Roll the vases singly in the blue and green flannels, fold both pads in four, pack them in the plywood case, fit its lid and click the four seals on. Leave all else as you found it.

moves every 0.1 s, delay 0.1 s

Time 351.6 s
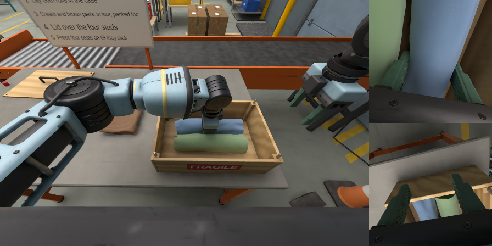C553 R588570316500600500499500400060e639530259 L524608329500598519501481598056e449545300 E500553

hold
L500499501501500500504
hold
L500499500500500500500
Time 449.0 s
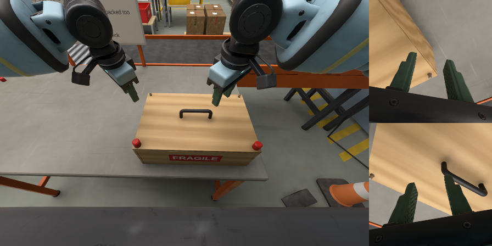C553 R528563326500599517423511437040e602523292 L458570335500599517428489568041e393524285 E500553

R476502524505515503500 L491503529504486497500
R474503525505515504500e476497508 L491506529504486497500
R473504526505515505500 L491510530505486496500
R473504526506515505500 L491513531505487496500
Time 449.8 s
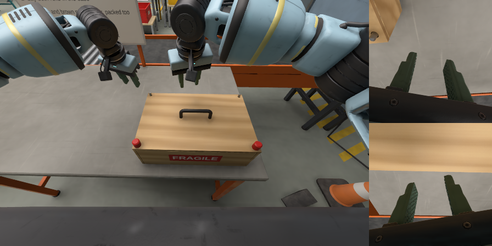C553 R504567348499595531402506481040e577524300 L450579362502596529405493530041e397529289 E500553

R475507523505512503500 L488522532505487496500
R479505519504510503500 L488521532505487496500
R484505514503508503500 L490521527503489497500
R490502509502505502500 L493515521503491498500
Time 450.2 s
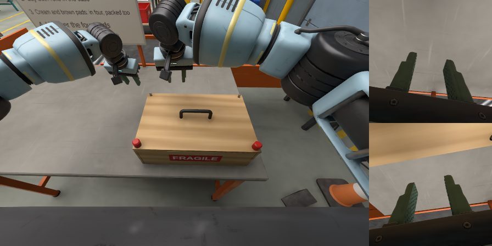C553 R493570358501593536400501500040e560526301 L444590378501594535400497509041e404536293 E500553

R496501504 L495511516503493498500
R499500501501500500500 L496507511502496498500
hold
hold
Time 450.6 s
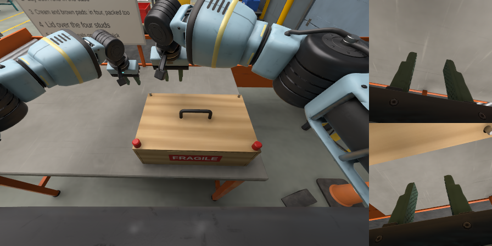C553 R491570359501593537400500502040e558527301 L442593383500593538400500502041e406539294 E500553

hold
L500500500
hold
B500502500
B501504500
B501506500
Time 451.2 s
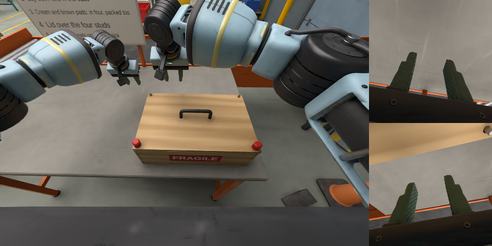C553 R491570359501593538400500501040e558527301 L442593383500593538400500502041e406539294 E500553

B501508500
B501509500
B501511500
B502513500
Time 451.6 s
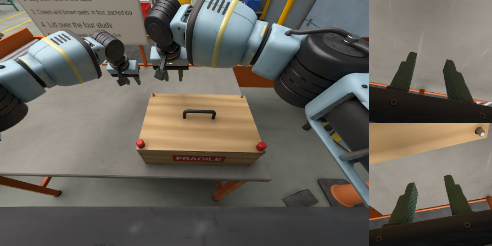C553 R491570359501593538400500501040e558527301 L443593383500593538400500502041e406539294 E500553

B502514500
B502515500
B502517500
B503519500
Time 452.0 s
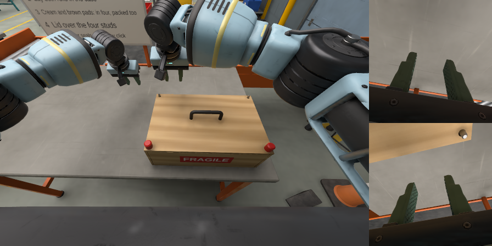C553 R491570359501593538400500501040e558527300 L443593383500593538400500502041e406539294 E500553

B503521500
B503522500
B503523500
B503525500
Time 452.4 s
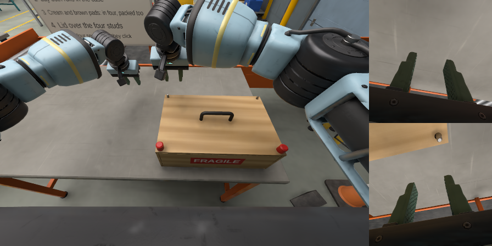C553 R491570359501593538400500501040e558527300 L443593383500593538400500502041e406539294 E500553

B504526500
B504528500
B504529500
B504530499
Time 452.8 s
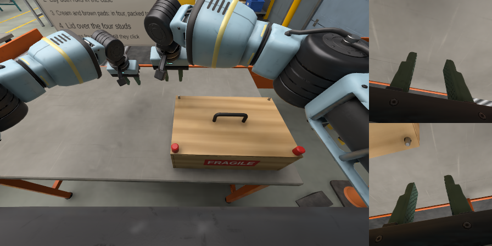C553 R491570359501593538400500501040e558527301 L443593383500593538400500502041e406539294 E500553

B504531499
B504532500
B505533500
B505534500
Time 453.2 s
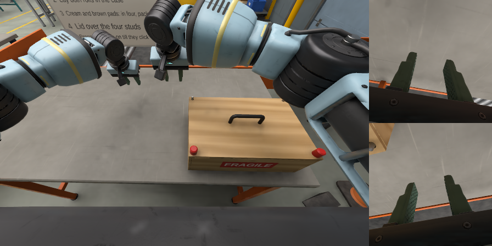C553 R491570359501593538400500501040e558527301 L442593383500593538400500502041e406539294 E500553

B505535500
B505536500
B505537500
B505538500
